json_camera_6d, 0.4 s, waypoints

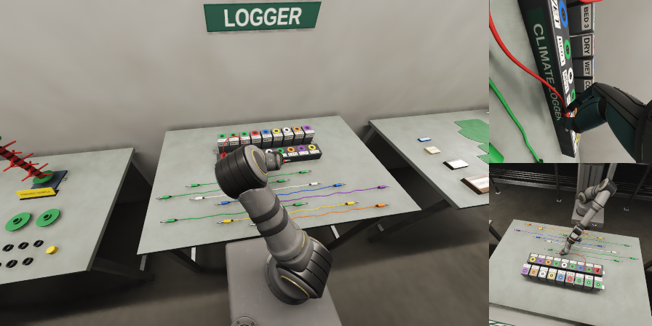R 183 -10 829, 59 37 71, -19 -80 57, 3, tips 12 28 105, 13 49 107, 6 37 53. Base. Camera 1545, 0 -64 -77
{"arm": {"position": [0.183, -0.010, 0.829], "rotation": [-0.780, 0.480, 0.401, -0.195, -0.796, 0.573], "gripper": 0.003, "thumb": [0.012, 0.028, 0.105], "index": [0.013, 0.049, 0.107], "middle": [0.006, 0.037, 0.053]}, "base": [0.000, 0.000, 0.000]}

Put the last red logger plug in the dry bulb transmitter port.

{"arm": {"position": [0.167, -0.065, 0.800], "rotation": [-0.938, 0.157, 0.310, 0.013, -0.875, 0.484], "gripper": 0.000, "thumb": [0.014, 0.037, 0.103], "index": [0.015, 0.039, 0.103], "middle": [0.006, 0.037, 0.054]}, "base": [0.000, 0.000, 0.000]}
